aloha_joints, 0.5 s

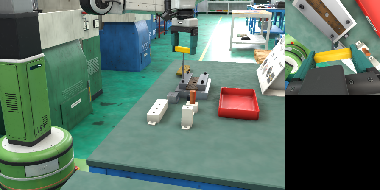R joints -51 83 79 115 -88 -103 -121, 713 -34 188, 0 0 -100, 85 -53 0, 83. Torso joints 393. Base. Camera 911 -1238 398, -28 91 -31, 96 29 -1
[-0.891, 1.453, 1.371, 2.008, -1.543, -1.799, -2.110, 0.88, 0.393, 0.000, 0.000, 0.000]

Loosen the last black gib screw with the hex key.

[-0.891, 1.450, 1.371, 2.002, -1.542, -1.804, -1.030, 0.78, 0.393, 0.000, 0.000, 0.000]
